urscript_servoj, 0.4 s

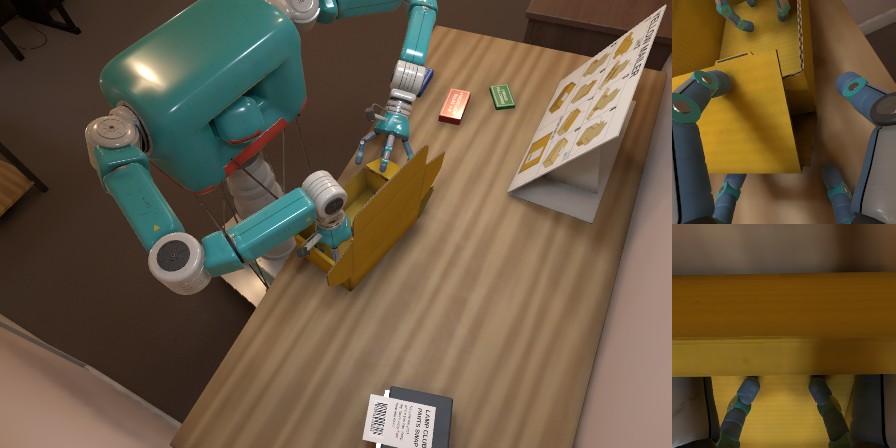R joints 79 35 -68 95 81 -90 -59, 461 -83 15, 0 2 -100, -68 73 1, 64, tips 0 -39 123, 39 0 123, 0 39 123, -38 0 123. L joints 57 74 -64 125 -86 30 -91, 416 137 59, 22 -76 -61, -86 -45 25, 100, tips 0 57 123, 58 0 123, 0 -56 123, -57 0 123. Torso joints 326. Base. Camera 890 -416 939, -43 34 -83, 75 66 -12
servoj([1.3753, 0.6041, -1.1858, 1.6543, 1.4157, -1.5787, -1.0260]) # right
rq_move(125) # right
set_thumb([0.000, -0.039, 0.123]) # right
set_index([0.039, 0.000, 0.123]) # right
set_middle([0.000, 0.039, 0.123]) # right
set_ring([-0.038, 0.000, 0.123]) # right
servoj([1.0005, 1.2891, -1.1137, 2.1902, -1.5027, 0.5200, -1.5933]) # left
rq_move(53) # left
set_thumb([0.000, 0.057, 0.123]) # left
set_index([0.058, 0.000, 0.123]) # left
set_middle([0.000, -0.056, 0.123]) # left
set_ring([-0.057, 0.000, 0.123]) # left
set_torso([0.326])
set_base([0.000, 0.000, 0.0000])

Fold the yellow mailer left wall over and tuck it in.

servoj([1.3489, 0.6121, -1.1921, 1.6659, 1.3918, -1.5421, -1.0265]) # right
rq_move(123) # right
set_thumb([0.000, -0.040, 0.124]) # right
set_index([0.043, 0.000, 0.127]) # right
servoj([1.0907, 1.2211, -1.1643, 2.3433, -2.1487, 0.7152, -1.0186]) # left
rq_move(67) # left
set_thumb([0.000, 0.052, 0.124]) # left
set_index([0.053, 0.000, 0.124]) # left
set_middle([0.000, -0.051, 0.123]) # left
set_ring([-0.052, 0.000, 0.124]) # left
set_torso([0.325])
set_base([0.000, 0.000, -0.0002])
